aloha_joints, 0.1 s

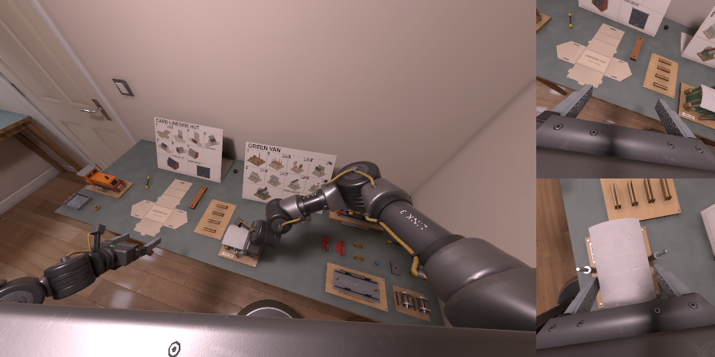R joints 69 -2 -120 92 -34 -36 -87, 405 101 83, 23 40 -89, 96 -24 14, 94. L joints 49 88 -121 127 32 -31 -112, 352 459 186, 70 -6 -71, -9 -100 1, 110. Torso joints 934. Base. Camera 127 4 806, 64 3 -76, 4 -100 0
[0.863, 1.531, -2.116, 2.221, 0.554, -0.548, -1.948, 1.00, 1.196, -0.042, -2.101, 1.607, -0.587, -0.623, -1.516, 0.85, 0.934, 0.000, 0.000, 0.000]

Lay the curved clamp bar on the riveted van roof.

[0.898, 1.500, -2.081, 2.187, 0.453, -0.573, -1.885, 0.64, 1.214, -0.040, -2.085, 1.634, -0.616, -0.627, -1.490, 0.85, 0.934, 0.000, 0.000, 0.000]
